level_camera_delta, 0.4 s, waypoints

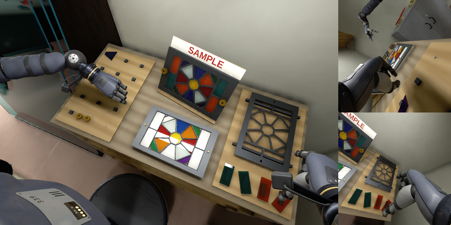R 277 458 47, 0 100 0, 54 0 84, 72, tips 15 -12 123, 15 106 124, 6 44 74, -10 40 66, -21 39 60. L -206 648 357, 44 90 -4, -66 35 66, 4, tips 15 -33 124, 16 -60 125, 6 -43 74, -10 -41 66, -22 -39 59. Base. Camera 708, -2 91 42, 100 3 0

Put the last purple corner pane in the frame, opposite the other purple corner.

R500500500500500500499t500500500i500500500m500500500r500500500l500500500 L469505547467452488501t500500500i500499500m500500499l500500500 B500500500
